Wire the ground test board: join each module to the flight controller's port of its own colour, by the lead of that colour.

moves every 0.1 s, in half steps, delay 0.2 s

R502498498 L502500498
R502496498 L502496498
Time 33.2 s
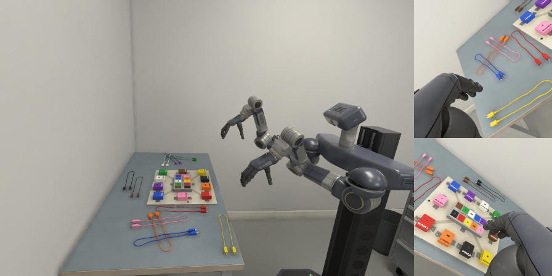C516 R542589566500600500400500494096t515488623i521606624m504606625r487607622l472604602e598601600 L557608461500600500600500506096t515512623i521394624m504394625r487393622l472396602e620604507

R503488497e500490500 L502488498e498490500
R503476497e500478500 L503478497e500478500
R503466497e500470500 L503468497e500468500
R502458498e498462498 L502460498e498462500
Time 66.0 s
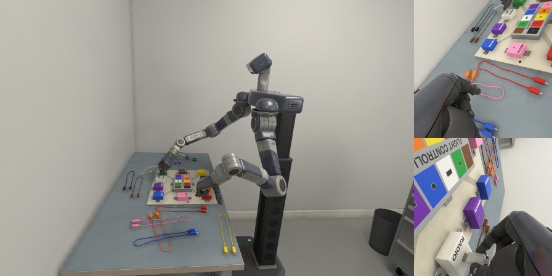C516 R432658577437577489514497401006t516531625i516558625m507545563r490543556l478541551e515602658 L508633467507599512588500452071t515512623i515396624m506456574r490460566l478461560e582621478

R501506506492502498500
R501506506490500498500
R501506504492500498500
hold
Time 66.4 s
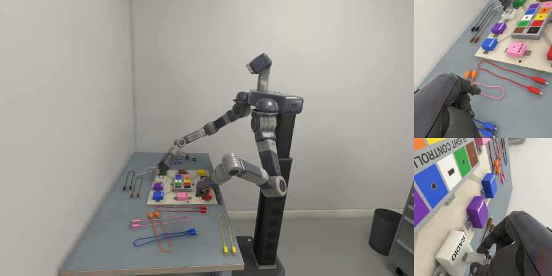C516 R432658577436576493512501401005t516531625i516558625m507545563r490543556l478541551e513600658 L507633467507599512588500452071t515512623i515396624m506456574r490460566l478461560e582621478

hold
Rt504522492i504478490
Rt505528489i506472487
Rt505529488i506471486
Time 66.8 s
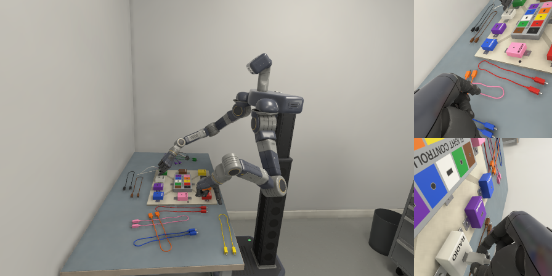C516 R432658577436576490512497401005t515531625i516558625m507545563r490543556l478541551e515601658 L508633467507599512588500452071t515512623i515396624m506456574r490460566l478461560e582621478

hold
hold
R502510502498502500500i506472486
R501514504
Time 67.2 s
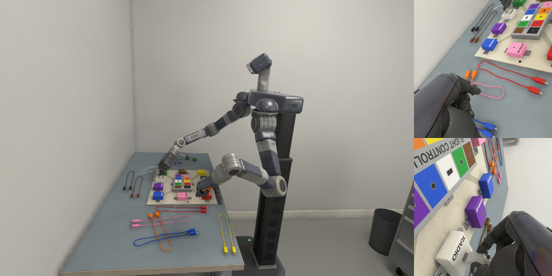C516 R432658577436576490512497401005t515532624i516558625m507545562r490543556l478541551e515601658 L507633467507599512588500452071t515512623i515396624m506456574r490460566l478461560e582621478

R501518506498502500500
R499520506496502499500
R499518506498502498500
hold
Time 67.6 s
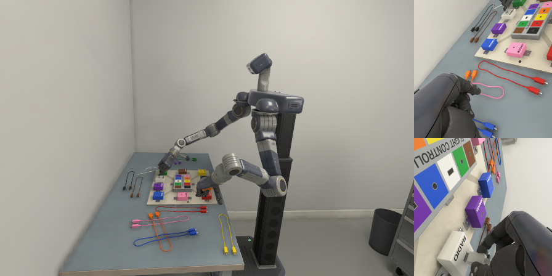C516 R432659577436576490511496401004t515532624i516558625m507545562r490543556l478541551e516603658 L508633467507599512588500452071t515512623i515396624m506456574r490460566l478461560e582621478

hold
Rt507529488i506470485
R501516504t508530487i507468483
R503516505i507468484
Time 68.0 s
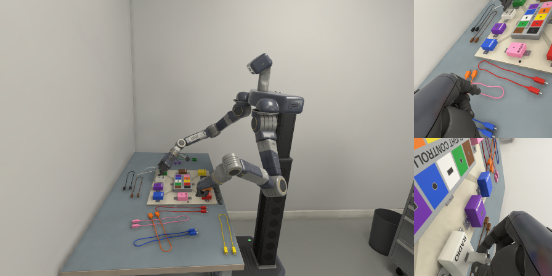C516 R432659577436576489510494401004t514532624i516559625m507545562r490543556l478541551e517604658 L508633467507599512588500452071t515512623i515396624m506456574r490460566l478461560e582621478

R503518505
R501520504500502498500t507531487
R501522506498502498500
Rt504532486
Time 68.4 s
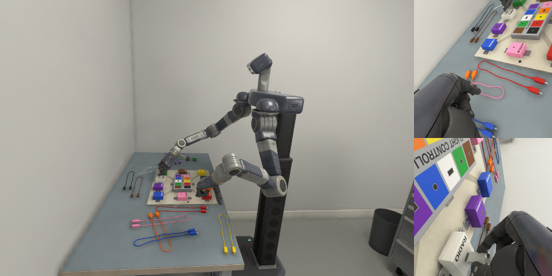C516 R432659577436576489510494401004t515532624i516559625m507545562r490543556l478541551e517604658 L508633467507599512588500452071t515512623i515396624m506456574r490460566l478461560e582621478

hold
hold
R500504502506496499500e485486503
R500496500510494500500
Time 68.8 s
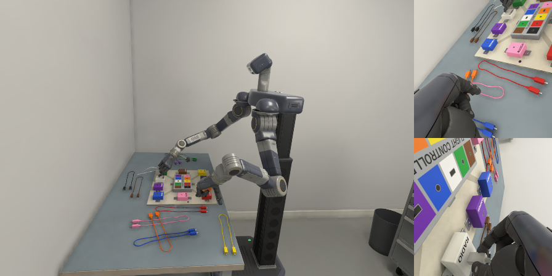C516 R433660577436576489509493401004t514533624i516559625m507545562r490543556l478541551e518605657 L508633467507599512588500452071t515512623i515396624m506456574r490460566l478461560e582621478

R500494500506496499500
R502494500
hold
Rt502526490i505475489l500501500
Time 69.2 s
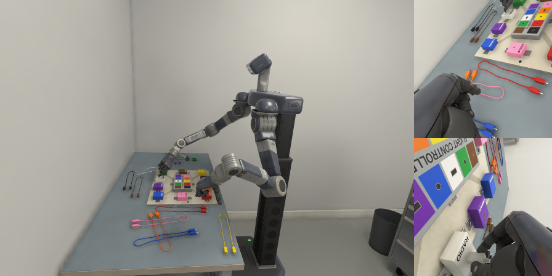C516 R432660577437577490512497401004t516532624i516559625m507545562r490543556l478541551e515602658 L507633467507599512588500452071t515512623i515396624m506456574r490460566l478461560e582621478

Ri505474488
Rt502530488i506471486
Rt502524491i505476490
Rt500509498i501492498
Rt500499500i500501500
Rt500498500i500502500
Rt500497499i500503499
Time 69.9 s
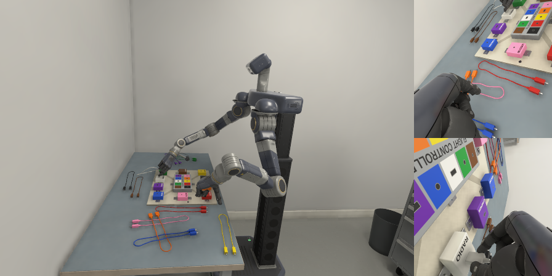C516 R433659577437577490512497401005t516532624i516559626m507545562r490543556l478542551e515602658 L507633467507599512588500452071t515512623i515396624m506456574r490460566l478461560e582621478

Rt500496499i500504499
Rt499495500i499507500m500499505r500498504l500499501
Rt499497500m500499504r500499504l501498505
R503498503i500503500m500499507r500498507l501498506
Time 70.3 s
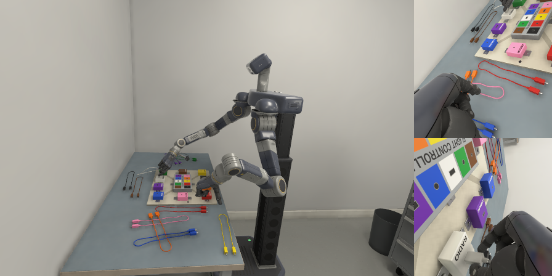C516 R432659577436576490512497401010t516528624i516563625m507545562r490543556l478542551e515601659 L507633467507599512588500452071t515512623i515396624m506456574r490460566l478461560e582621478

R511490505l500499504
R519478506r500500503
R524466511m499500502r500500502l500500502
R526458514500500498500m499500502r500500502
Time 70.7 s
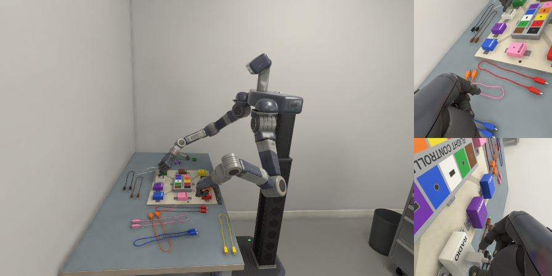C516 R433658577437577490512497401015t515526624i515568625m507543569r490541563l478540556e515601659 L507633467507599512588500452071t515512623i515396624m506456574r490460566l478461560e582621478

R516458510503500486500m500500502e484462517
R505462505506500473500m500500502r500500502l500500501e459450501
R496458501507498459500m500500502e442444483
R492450498507498448500m500500502e434440467
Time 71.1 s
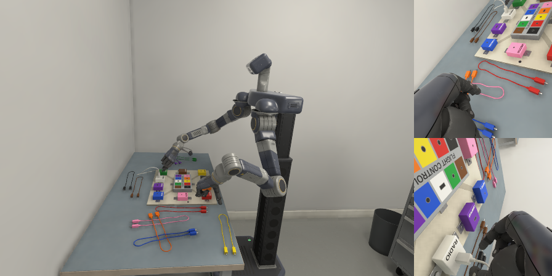C516 R438651579438578490512497401015t515525624i515568625m506543571r490541565l478540558e516596665 L507633467507599512588500452071t515512623i515396624m506456574r490460566l478461560e582621478

R493446496508500444500l501499501e433440452
R492448498508500446500m500501501e437446443
R494454499506500452500
R496464499506500462500
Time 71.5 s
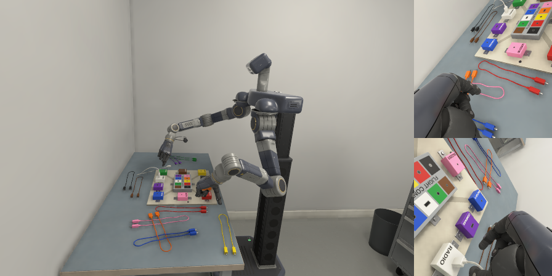C516 R437642580467594495512499401015t515525624i515568625m506543574r490541566l478540559e502583659 L507633467507599512588500452071t515512623i515396624m506456574r490460566l478461560e582621478

R500480500504500480500
R502494502501500494500
hold
hold
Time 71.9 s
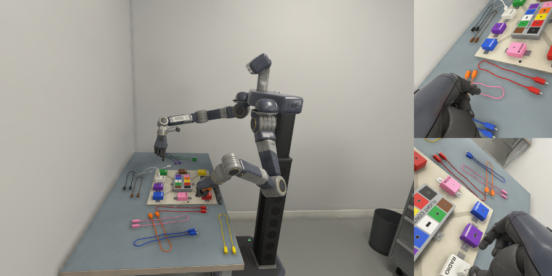C516 R437633579500600500512500401015t515525624i515568625m506544574r490541566l479539560e494576648 L507633467507599512588500452071t515512623i515396624m506456574r490460566l478461560e582621478

B501499500
B505493500
R502500500 B513481499
B522468499
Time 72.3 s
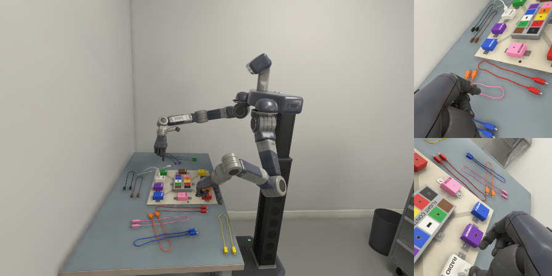C516 R437633580500600500512500401015t515525624i515568625m506544574r490541566l479539560e494576648 L507633467507599512588500452071t515512623i515396624m506456574r490460566l478461560e582621478

B528460499
B530457499
R499500504 B528460499
B523468499
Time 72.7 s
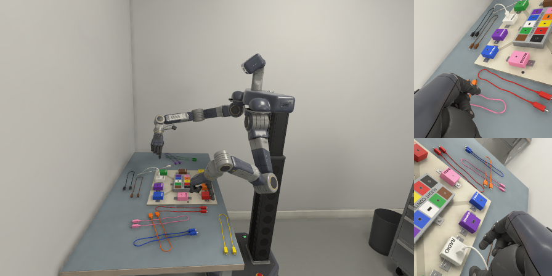C516 R428633591500600500511500401015t515525624i515568625m506544574r490541566l479539560e484576660 L497633478507599513588500452071t515512623i515396624m506456574r490460566l478461560e572621490

B515480499
hold
hold
hold
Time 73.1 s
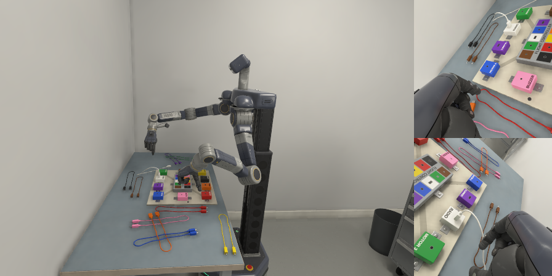C516 R414634606500600499511499401015t515525624i515568625m506544574r490541566l479539560e472576674 L484633493507599512587499451071t515512623i515396624m506456574r490460566l478461560e560621503

hold
hold
hold
hold
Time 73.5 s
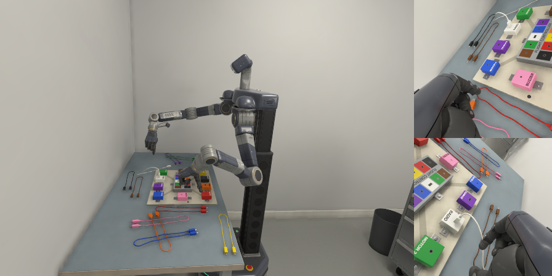C516 R416633604499600500511500401015t515525624i515568625m506544574r490541566l479539560e473576673 L486633491507599513587500452071t515512623i515396624m506456574r490460566l478461560e560621503

hold
hold
hold
R510496519500492500500
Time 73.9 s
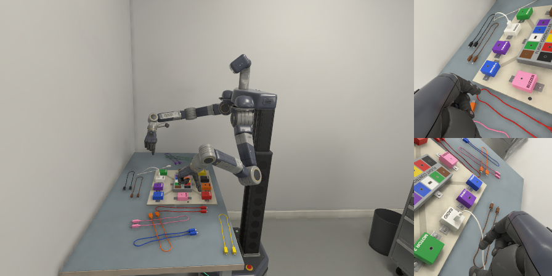C516 R415633605500600500511500401015t515525624i515568625m506544574r490541566l479539560e472576673 L485633492507599512587500451071t515512623i515396624m506456574r490460566l478461560e560621503

R518496541500482498500
R526508565500470498500
R536524580500462498500
R540538587500460498500e514508521
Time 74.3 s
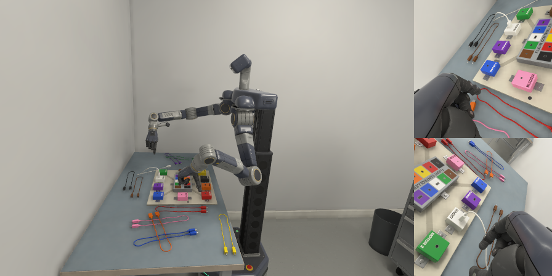C516 R417633609500600500518500402015t515525624i515568625m506544574r490541566l479539560e473576675 L485633492507599512587500451071t515512623i515396624m506456574r490460566l478461560e560621503

R538548586501460496500
R534556577501464496500
R530564566502468498500
R523562546502478498500
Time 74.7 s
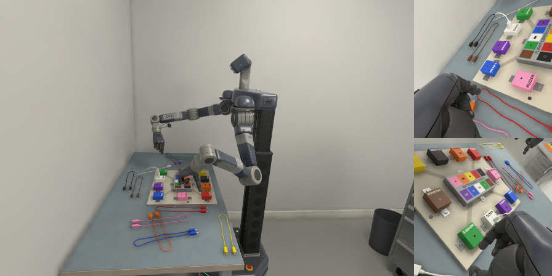C516 R425641627502600501546500411015t515525624i515568625m506544574r490541566l479539560e477578680 L485633492507599512587500451071t515512623i515396624m506456574r490460566l478461560e560621503

R513552525500488498500
R506530510
hold
hold
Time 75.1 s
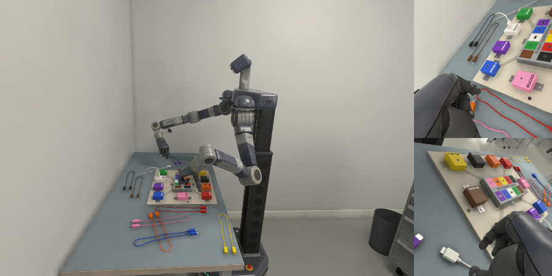C516 R430654638503600501561499420015t515525624i515568625m506544574r490541566l479539560e478584679 L485633492507599512587500451071t515512623i515396624m506456574r490460566l478461560e560621503

hold
hold
hold
R510514500
R516528502
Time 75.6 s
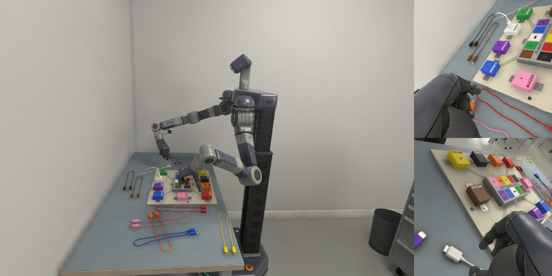C516 R430655638503600502561499421015t515525624i515568625m506544574r490541566l479539560e478584679 L485633492507599512587500451071t515512623i515396624m506456574r490460566l478461560e560621503

R518538504500502500500e508512502
R518542504
R516544503500502500500
R512542503500504500500
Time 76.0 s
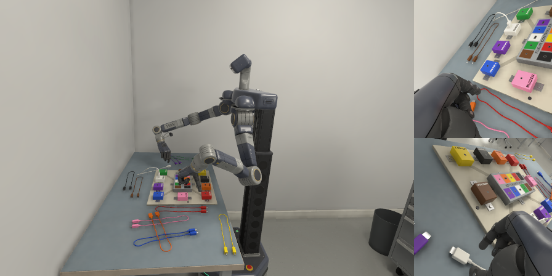C516 R432661638503600502560499420015t515525624i515568625m506544574r490541566l479539560e480586679 L485633492507599512587500451071t515512623i515396624m506456574r490460566l478461560e560621503

R506532499
R504522501
R504512501
R502504500502500502500
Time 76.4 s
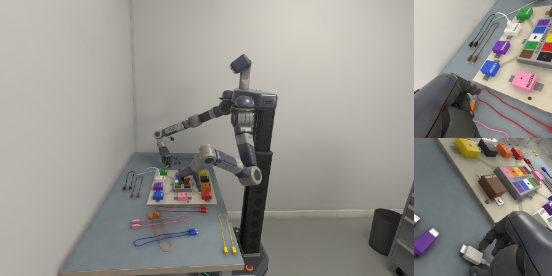C516 R434670639503600502559499419015t515525624i515568625m506544574r490541566l479539560e481591677 L485633492507599512587500451071t515512623i515396624m506456574r490460566l478461560e560621503

Rt501507499i501493499m500500499r500500499
R502504502t502518495i502484495m500500497r500500497l500500498
Rt502525492i503476492
Rt501517494i502483494m500500497r500500497l501500497
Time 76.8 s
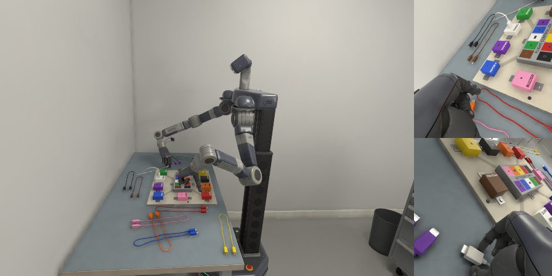C516 R434671638503600502559500419011t515528624i516566625m506544574r490541566l479539559e481591677 L485633492507599512587500451071t515512623i515396624m506456574r490460566l478461560e560621503

R500498500t500508498i501491498m500500497r500500497
R497480495497504503500t500507498i501493498m500500497l501501497
R490460488493508511500m500500497r500500497
R476452468484518525500t501510497i502490497m500500497r500500497l500500498e528494547
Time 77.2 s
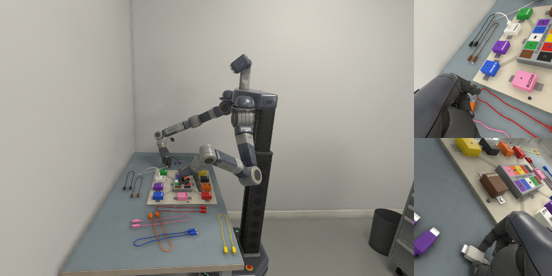C516 R434671638502600502558500419004t515533623i516561624m506544570r490540562l479539556e481591677 L485633492507599512587500451071t515512623i515396624m506456574r490460566l478461560e560621503

R462454449477530540500m500500497l500500498
R457468437475536548500t501510498m500500497r500501497l500500498
R454482432477536550500
R452492432480536551500m500501498l500501498
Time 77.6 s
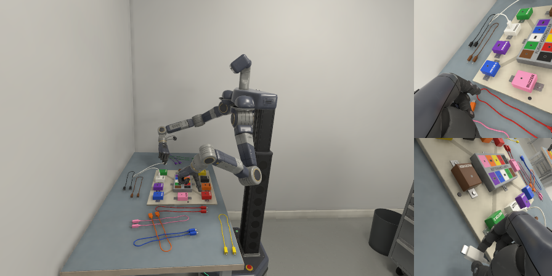C516 R426661629479597491544501410004t515533623i516561624m507544566r491540559l479540553e488591686 L485633492507599512587500451071t515512623i515396624m506456574r490460566l478461560e560621503

R454500432484536552500t501511497m500501498r499501498e541548493
R462508442490530545500
R473512457495520534500
R487508475498510520500i501489497r500501499l500501500
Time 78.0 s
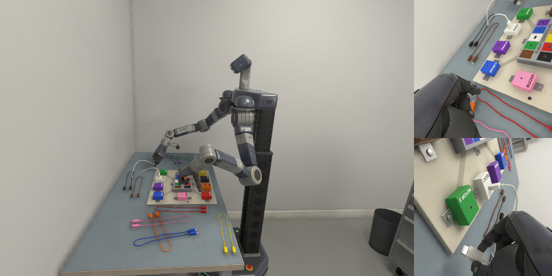C516 R416660616446584489521500402005t515533623i516561624m507545564r490542557l479541551e498601688 L485633492507599512587500451071t515512623i515396624m506456574r490460566l478461560e560621503

R500504492498504508500
hold
hold
R502498500
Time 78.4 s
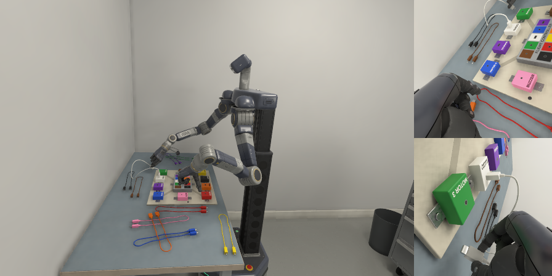C516 R411661610433573493511500401005t515533623i516561624m507545563r490543556l478542551e501606685 L485633492507599512587500451071t515512623i515396624m506456574r490460566l478461560e560621503

R502500500
R504510501
R506522501
R506526501500500502500
R506524501
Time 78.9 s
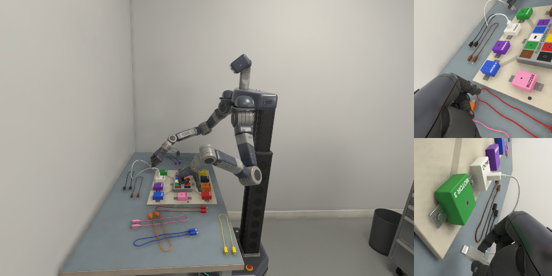C516 R412662610433573493511500401005t515533623i516561625m507545563r490543556l478542551e501607685 L485633492507599512587500451071t515512623i515396624m506456574r490460566l478461560e560621503

R508512502500500498500
R510500502502500490500
R512492503502500482500e473472510
R512488503502500474500e463466508
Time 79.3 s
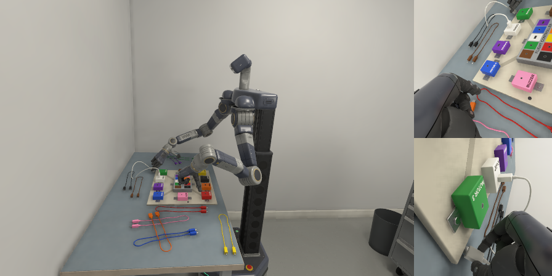C516 R413667610433574493511500401005t515533623i516561625m507545563r490543556l478542551e503609683 L485633492507599512587500451071t515512623i515396624m506456574r490460566l478461560e560621503

R512490503503500470500
R512492501505500470500
R512492501504500474500
R510494502503500478500
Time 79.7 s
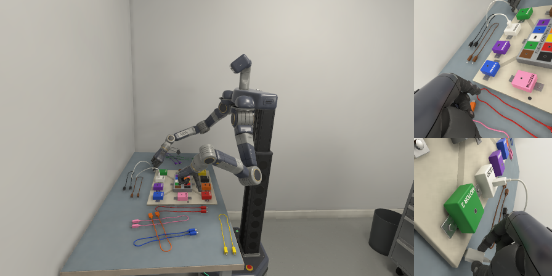C516 R415666611447585494511500401005t515533623i516561625m507545563r490543556l478542551e497603685 L485633492507599512587500451071t515512623i515396624m506456574r490460566l478461560e560621503

R508498502501500488500
R504498501
hold
R502498500500500500500
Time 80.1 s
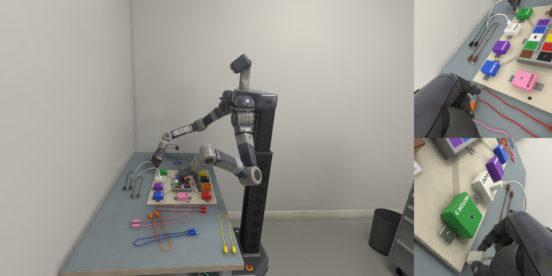C516 R418665611461592496511500401005t515533623i516561625m507545563r490543556l478542551e492600684 L485633492507599512587500451071t515512623i515396624m506456574r490460566l478461560e560621503

hold
hold
hold
R502480498
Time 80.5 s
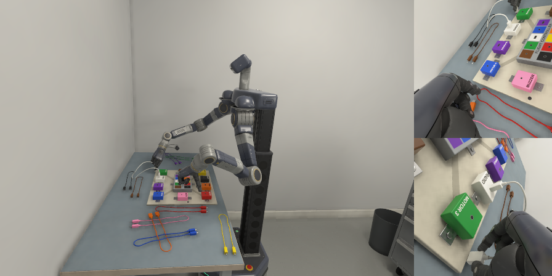C516 R418665611461592496511500401005t515533623i516561625m507545563r490543556l478542551e492600684 L485633492507599512587500451071t515512623i515396624m506456574r490460566l478461560e560621503

R506460493t501515495i502485495
R526448477497500503500t502515495i503484495e498478520
R551442456497498505500
R571450440497498505500t502516495
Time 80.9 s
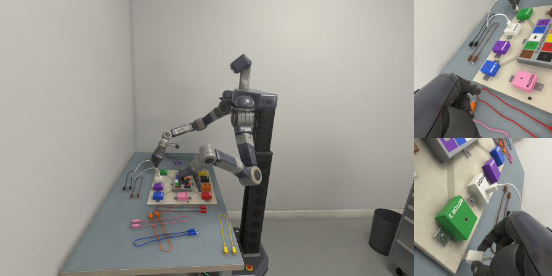C516 R418661610461592496511500401004t515533623i516561624m507545563r490543556l478542551e491598685 L485633492507599512587500451071t515512623i515396624m506456574r490460566l478461560e560621503

R581464430496498507500i502484494
R586474425494498507500
R587482423494498507500
R589492423494498507500
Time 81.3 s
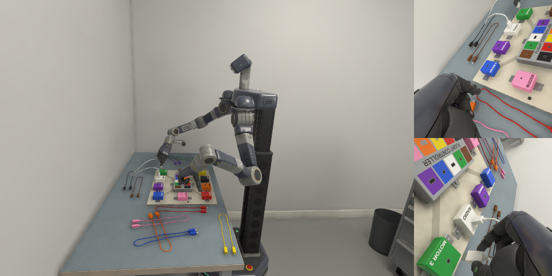C516 R432650598457590493512498401004t515533623i517561625m507545563r490543556l478542551e493595689 L485633492507599512587500451071t515512623i515396624m506456574r490460566l478461560e560621503

R588498425494498507500
R586506427494498507500
R579512431494498507500
R558518449497498505500
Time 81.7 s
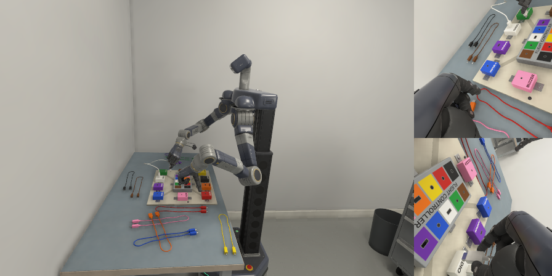C516 R448648582453587489514495401004t515533624i516561625m507545563r490543556l478542551e496603684 L485633492507599512587500451071t515512623i515396624m506456574r490460566l478461560e560621503

R538522469499498504500
R520516486
hold
hold
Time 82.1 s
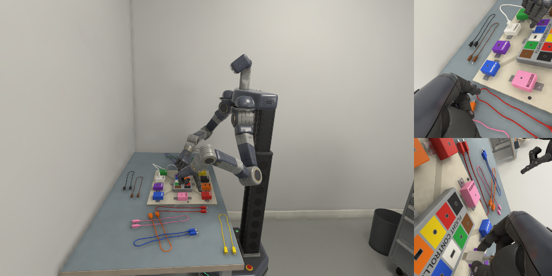C516 R464652568449585486516493401004t515533624i516561625m507545563r490543556l478542551e503614676 L485633492507599512587500451071t515512623i515396624m506456574r490460566l478461560e560621503

hold
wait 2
R499498504
hold
hold
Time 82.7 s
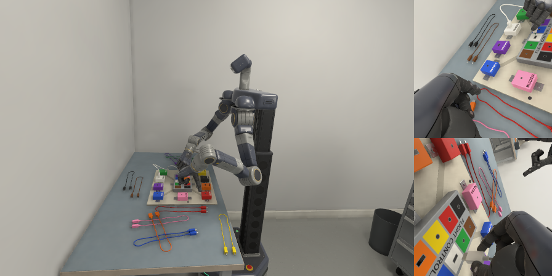C516 R464653568449585486516493402004t515533624i516561625m507545563r490543556l478542551e503614675 L485633492507599512587500451071t515512623i515396624m506456574r490460566l478461560e560621503

hold
R503514503498504508500
R505526503498506516500
R506520501499504512500
R502508500
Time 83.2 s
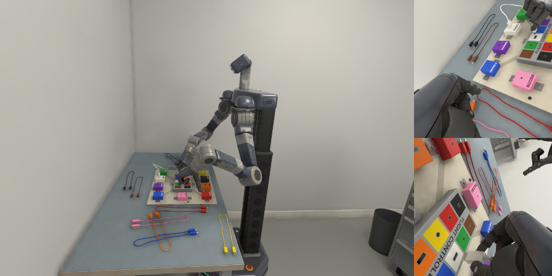C516 R464654568447583486515493401004t515533624i516561625m507545563r490543556l478542551e505616675 L485633492507599512587500451071t515512623i515396624m506456574r490460566l478461560e560621503

R498504500
R500504500
R502504500500502500500
R502504502498504500500
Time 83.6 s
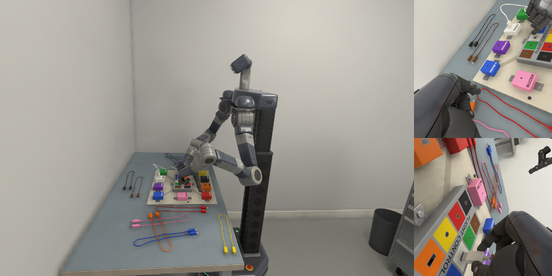C516 R464657568442581487513493401004t515533624i516561625m507545563r490543556l478542551e510618674 L485633492507599512587500451071t515512623i515396624m506456574r490460566l478461560e560621503

R501504504490504498500
R501504504484502498500
R501502504492502500500
R502502500504500501500
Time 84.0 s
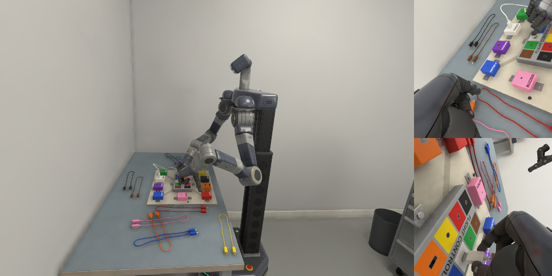C516 R464658568442580485511490401004t515533624i516561625m507545563r490543556l478542551e512619675 L485633492507599512587500451071t515512623i515396624m506456574r490460566l478461560e560621503

R501502496520500500500
R501502496528502502500
R502504500
R501504504500502500500
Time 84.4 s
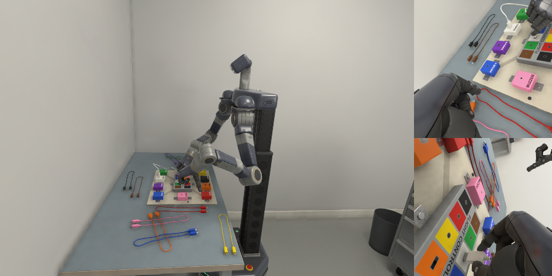C516 R464658568442581488511493401004t514533624i516561625m507545563r490543556l478542551e512620673 L485633492507599512587500451071t515512623i515396624m506456574r490460566l478461560e560621503

R501504506492502500500
R501504506488502499500
R499504506
hold
